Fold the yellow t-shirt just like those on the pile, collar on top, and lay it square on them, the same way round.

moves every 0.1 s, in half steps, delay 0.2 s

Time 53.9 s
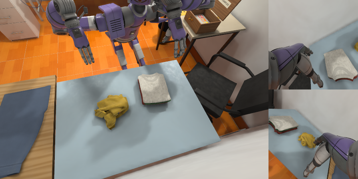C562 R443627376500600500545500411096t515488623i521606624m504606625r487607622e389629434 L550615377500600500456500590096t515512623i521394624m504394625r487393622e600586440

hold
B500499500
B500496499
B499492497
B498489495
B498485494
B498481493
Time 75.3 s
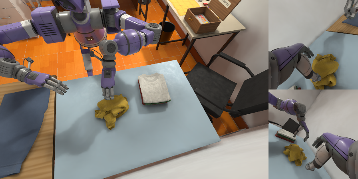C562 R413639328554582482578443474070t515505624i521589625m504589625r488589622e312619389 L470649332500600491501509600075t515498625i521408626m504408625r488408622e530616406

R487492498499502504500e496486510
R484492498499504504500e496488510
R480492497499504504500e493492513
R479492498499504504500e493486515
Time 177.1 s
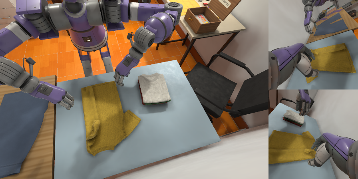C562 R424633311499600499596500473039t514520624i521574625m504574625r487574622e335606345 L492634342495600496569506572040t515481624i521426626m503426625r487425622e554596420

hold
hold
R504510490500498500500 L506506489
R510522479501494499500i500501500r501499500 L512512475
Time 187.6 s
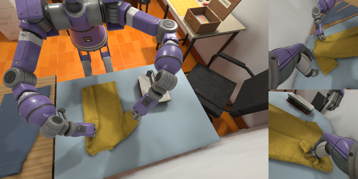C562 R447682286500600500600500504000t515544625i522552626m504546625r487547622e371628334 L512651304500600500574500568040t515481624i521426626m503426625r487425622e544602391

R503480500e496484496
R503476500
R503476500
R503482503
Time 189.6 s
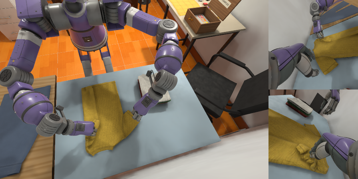C562 R447675286500600500600500504000t514541625i521551626m504550625r487551622e370624333 L512651304500600500574500568040t515481624i521426626m503426625r487425622e544602391

R490500513500508492500t501497500i500507501m500505500r500505500
R487500518499512487500t501494500i500509501m500508500r500508500
R484500521499516484500t501497500i500506500m500505500r500505500
R484500521500516483500t500496500i500507500m500504500r500504500
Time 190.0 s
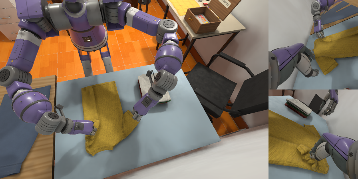C562 R446675288505600500600495499000t514539625i521552626m504553625r487554622e363626335 L512651304500600500574501568040t515481624i521426626m503426625r487425622e544602391

R487500518500514486500t500499500i501506500
R491502514500510489500t500493499i500509499m500507500r500507500
R494502508t500489500i500512499m500512500r500510500
Rt500484500i500515499m500515500r500515500
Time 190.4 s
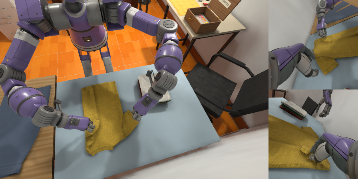C562 R444675292516599498598484488009t515535625i521560626m504559625r487560622e354629340 L512651304500600500574501568040t515481624i521426626m503426625r487425622e544602391

Ri500511500m500511500
hold
hold
hold
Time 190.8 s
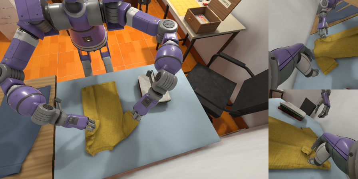C562 R443675293517598498598483487040t515519625i521575625m504574625r487575622e353629340 L512651304500600500574500568040t515481624i521426626m503426625r487425622e544602391

hold
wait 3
R501504501
R501510501500502500500
R501518501
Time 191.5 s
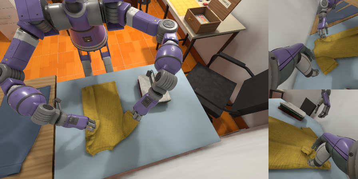C562 R443676293517598498598483487042t515518625i521575625m504575625r487576622e353630340 L512651304500600500574501568040t515481624i521426626m503426625r487425622e544602391

R503520500
R503520500
R503520500
R503518500
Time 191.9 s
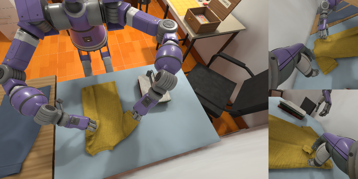C562 R444680293517599498598483487042t515518625i521575625m504575625r487576622e354631341 L512651304500600500574500568040t515481624i521426626m503426625r487425622e544602391

R501512501
R501506501
hold
hold
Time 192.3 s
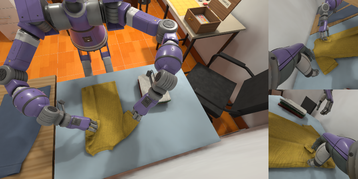C562 R444682294517599498598483487042t515518625i521575625m504575625r487576622e355633341 L512651304500600500574500568040t515481624i521426626m503426625r487425622e544602391

hold
Rt500502500i500499500m500499500r500499500
Rt500506500i500495500m500495500r500495500
Rt500506500
Rt500505500i500495500m500495500r500495500
Rt500505500i500495500m500495500r500495500
Rt500505500i500495500m500495500r500495500
